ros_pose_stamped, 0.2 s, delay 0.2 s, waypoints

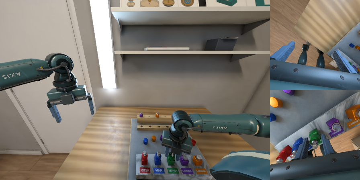R 284 -305 100, 0 0 -100, -70 -72 0, 36. L 492 62 305, 0 0 -100, 0 -100 0, 110. Base. Camera 114 -38 551, 84 -37 -40, -41 -91 0
right_pose: {position: {x: 0.2845, y: -0.3051, z: 0.1004}, orientation: {x: 0.927, y: -0.376, z: 0.002, w: 0.001}}
right_gripper: {position: 0.0361}
left_pose: {position: {x: 0.4917, y: 0.0619, z: 0.3045}, orientation: {x: -1.000, y: 0.000, z: 0.000, w: 0.000}}
left_gripper: {position: 0.1100}
base: {forward: 0.0000, left: 0.0000, turn_left: 0.000}

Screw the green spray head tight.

right_pose: {position: {x: 0.2842, y: -0.3046, z: 0.1005}, orientation: {x: 0.997, y: 0.080, z: 0.002, w: -0.001}}
left_pose: {position: {x: 0.4917, y: 0.0619, z: 0.3046}, orientation: {x: -1.000, y: 0.000, z: 0.000, w: 0.000}}
base: {forward: -0.0005, left: 0.0001, turn_left: 0.000}
